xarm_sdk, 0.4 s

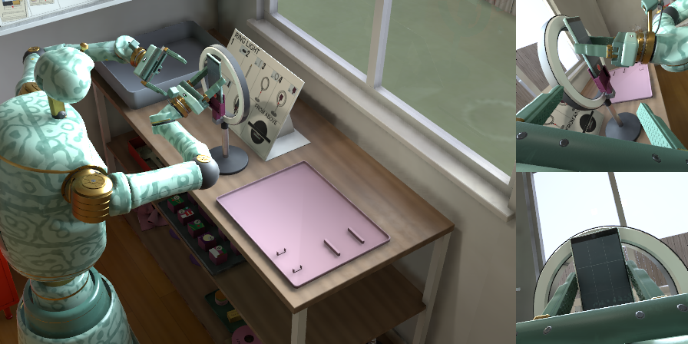R 599 76 1150, 88 8 46, 10 -100 0, 70. L 529 233 1085, 40 -91 -13, -74 -23 -63, 110. Base. Camera -226 -1600 2328, 39 66 -64, 86 -51 0
right.set_servo_cartesian([598.8, 76.0, 1149.5, -0.4, -62.5, -174.1])
right.set_gripper_position(544)
left.set_servo_cartesian([529.1, 233.1, 1084.8, -101.9, -49.9, -147.1])
left.set_gripper_position(850)
base.move(0.0, 0.0, 0.0)

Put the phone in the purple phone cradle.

right.set_servo_cartesian([599.8, 75.3, 1144.5, -0.6, -61.8, -173.9])
right.set_gripper_position(465)
left.set_servo_cartesian([529.4, 233.0, 1084.6, -101.9, -49.9, -147.0])
base.move(0.0, 0.1, 0.0)
